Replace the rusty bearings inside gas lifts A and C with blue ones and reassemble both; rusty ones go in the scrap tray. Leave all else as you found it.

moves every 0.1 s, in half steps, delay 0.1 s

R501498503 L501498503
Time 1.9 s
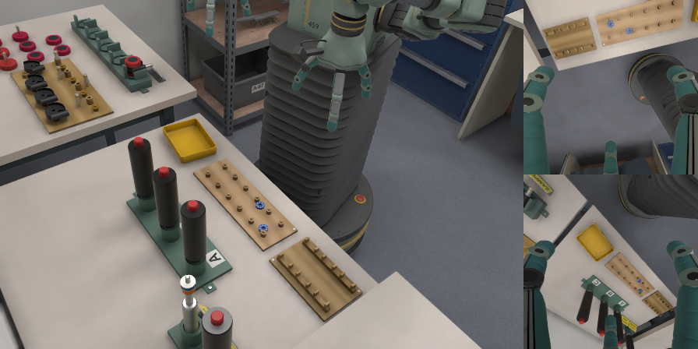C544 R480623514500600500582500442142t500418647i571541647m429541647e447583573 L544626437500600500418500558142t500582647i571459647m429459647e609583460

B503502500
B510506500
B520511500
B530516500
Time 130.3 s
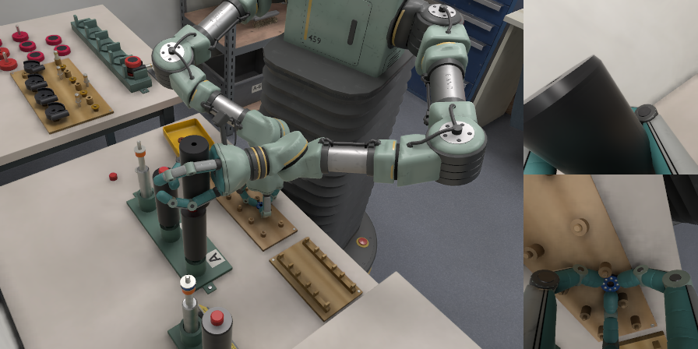C544 R514715442500600500595500470020t500482632i515509632m485508632e459638481 L468637383406500465465500594027t500487624i521482649m479490647e590619394

Rt500509495i488493492m512494492
Rm511494493
hold
R498492504
R498484504
R499472502i489493492
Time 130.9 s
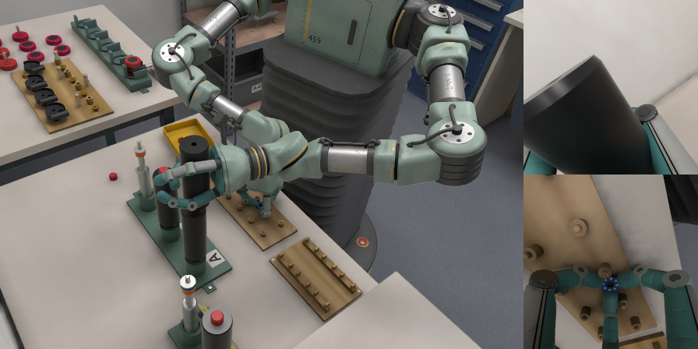C544 R514715443500600500595500470018t500483632i514509632m486508632e459638481 L468637383406500465465500594028t500486623i521482649m478490647e590619394

R501464503
R501460503e494470495
R501460503
R501472503
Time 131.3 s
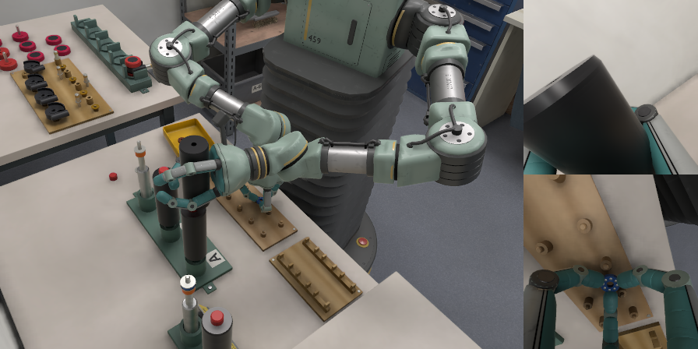C544 R514710443500600500595500470018t500483632i514509632m486508632e458634480 L468637383406500465465500594027t500487624i521482649m479490647e590618394

R501486503
hold
hold
hold
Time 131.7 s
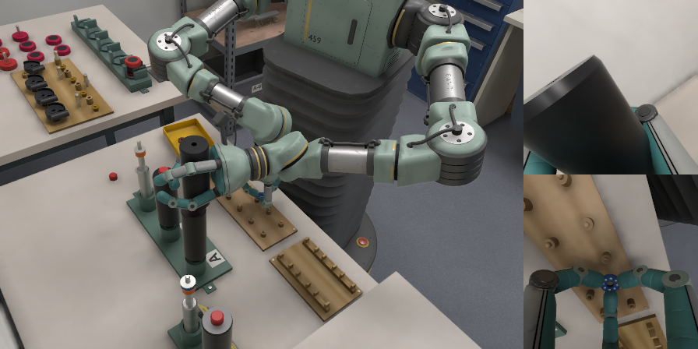C544 R514707443500600500595500470018t500483632i514509632m486508632e457631480 L468637383406500465465500594027t500486623i521482649m478490647e590618394

hold
R499486502
R499472502
R501450503498504499500
R498430504500508500500
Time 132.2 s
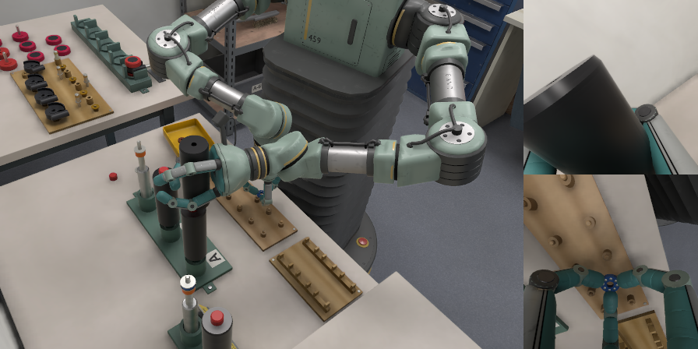C544 R514704442500600500595500470018t500483632i514509632m486508632e457630480 L468637383406500465465500594028t500485622i521482649m478490647e590618394

R479412501500516500500
R459406499500524500500
R431416497500528500500
R411428496500530500500
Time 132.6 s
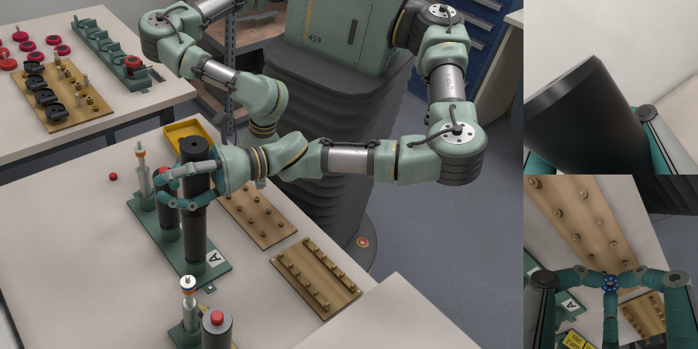C544 R509688442500600500591500459018t500483632i514509632m486508632e453621481 L468637383406500465465500594027t500487624i521482649m479490647e590618394

R399440495500528500500
R395444493500528500500
R393448492500528500500
R393448492500528500500
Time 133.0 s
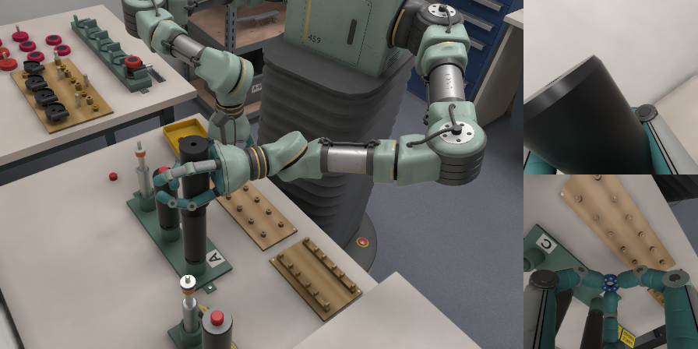C544 R490677441500600500582500442018t500483632i514509632m486508632e443612491 L468637383406500465465500594028t500486623i521482649m478490647e590618394

R393448492500528500500
R394448495500526500500
R393446492500526500500
R393448492499528502500
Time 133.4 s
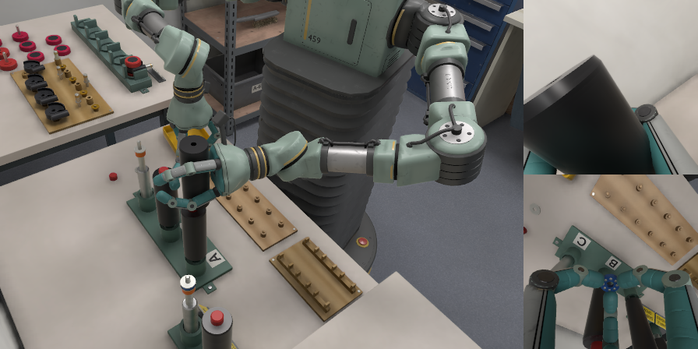C544 R470668440501600500570500429018t500483632i514509632m486508632e437606501 L468637383406500465465500594028t500486623i521482649m479490647e591618394

R395450493499528502500
R401454494499526502500
R418466497500524500500
R440480496500518500500i490492492m511495493
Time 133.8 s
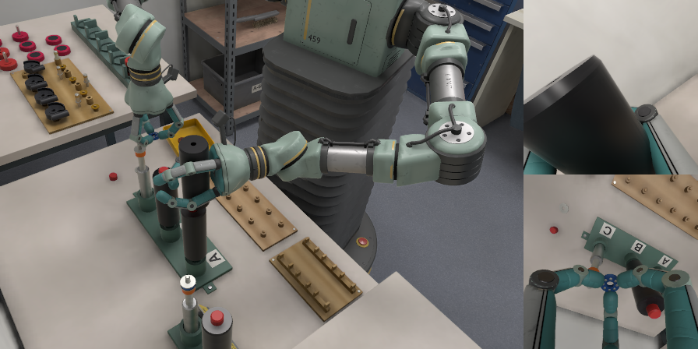C544 R450659438500600500556500417018t500483632i514509632m486508632e434600507 L468637383406500465465500594027t500487624i521482649m478490647e591618394

R467492500502512501500
hold
hold
R504498502499500502500
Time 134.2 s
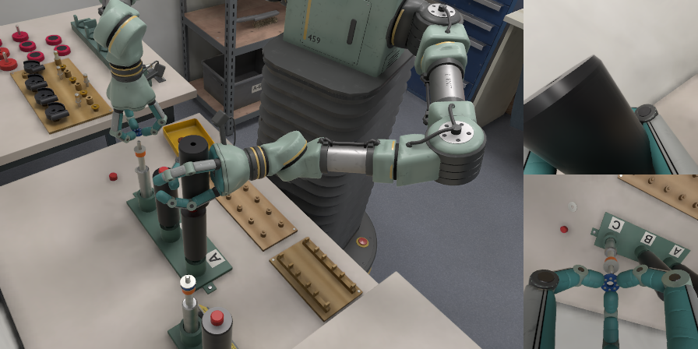C544 R444657438500600501550500414018t500483632i515508632m486508632e433599508 L468637383406500465465500594028t500486623i521482649m478490647e591618394

hold
hold
R502510501
R501522498
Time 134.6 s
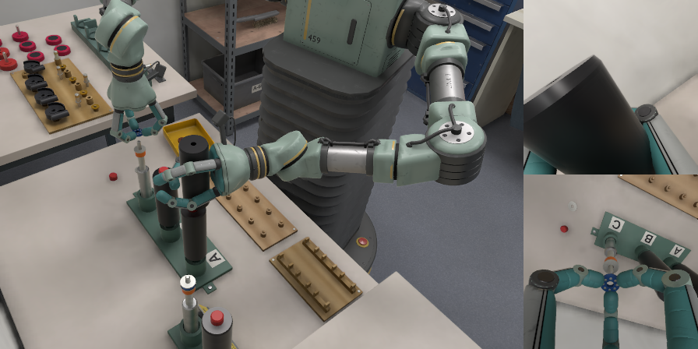C544 R444658438500600500550500414018t500483632i515508632m486508632e433599508 L468637383406500465465500594028t500486623i521482649m478490647e591618394

R501528498
R501524498
R502520501
R503520503
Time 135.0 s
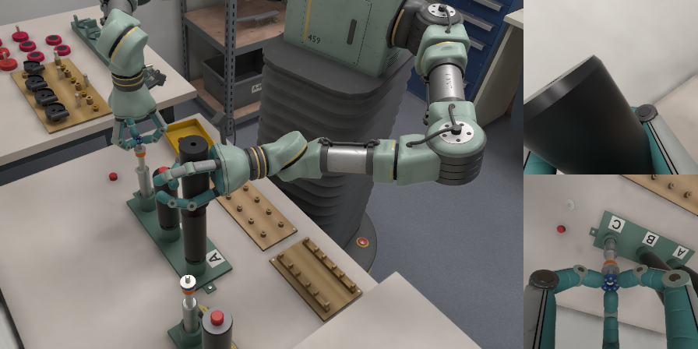C544 R443663437500600500551500414018t500483632i515508632m486508632e433602507 L468637383406500465465500594027t500487623i521482649m478490647e590618394

R503520503
R501518503
R502512501
hold
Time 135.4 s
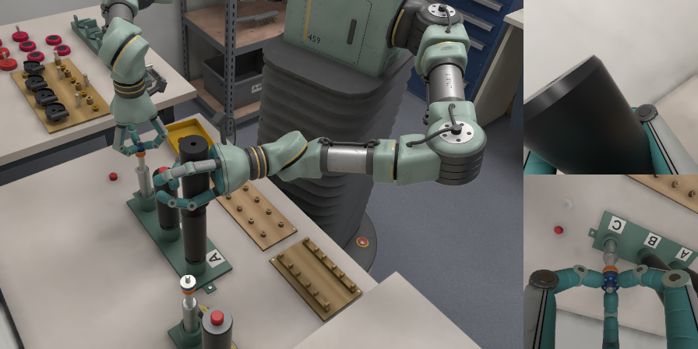C544 R444667437500600500551500414018t500483632i515508632m486508632e433604507 L468637383406500465465500594028t500486623i521482649m478490647e591618394

hold
hold
Rt500506497i492494494m507495495
Rt500502499i497498498m503498498
Rt500499500i501500500m499500500
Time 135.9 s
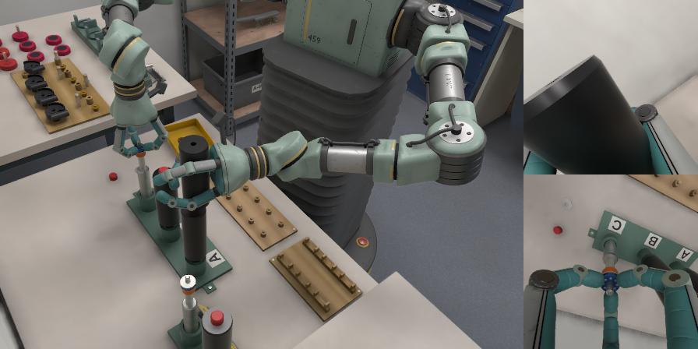C544 R444668437500600500550500414018t500483632i515508632m486508632e433605507 L468637383406500465465500594027t500487623i521482649m478490647e591618394

Rt500498500i502501500m498501500
Rt500497500i503502500m497502500
Rt500496500i504502500m496503500
Rt500495500i505503500m494504500
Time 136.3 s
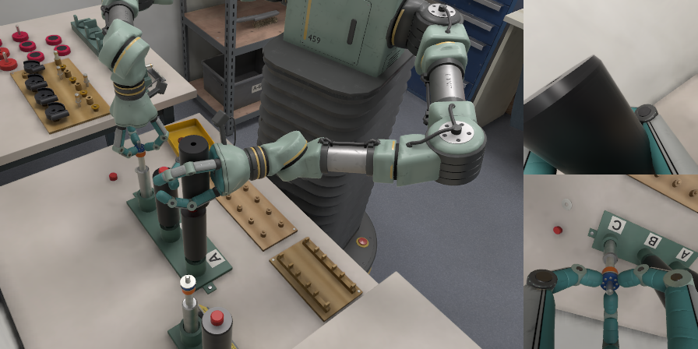C544 R444667437500600500550500414021t500480632i516509632m485509632e433605507 L468637383406500465465500594027t500487623i521482649m478490647e591618394

Rm495503501
hold
hold
R501494503
